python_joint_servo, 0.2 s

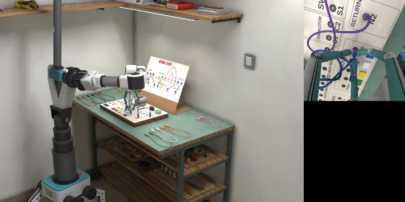R joints 125 77 -121 123 -85 80 69, 401 -286 892, 4 7 -100, -90 43 -1, 16, tips 0 -14 200, 12 7 200, -12 7 200. Torso joints 285. Base. Camera -1527 -2208 1935, 70 63 -34, 67 -75 0
arm.servo_j([2.176, 1.338, -2.115, 2.142, -1.481, 1.403, 1.207])
arm.gripper.move(0.016)
arm.move_thumb(0.000, -0.014, 0.200)
arm.move_index(0.012, 0.007, 0.200)
arm.move_middle(-0.012, 0.007, 0.200)
torso.move(0.285)
base.move(0.000, 0.000, 0.000)

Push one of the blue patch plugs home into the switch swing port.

arm.servo_j([2.185, 1.268, -2.106, 2.124, -1.465, 1.466, 1.249])
arm.gripper.move(0.017)
arm.move_thumb(0.000, -0.015, 0.200)
arm.move_index(0.013, 0.007, 0.200)
arm.move_middle(-0.013, 0.008, 0.200)
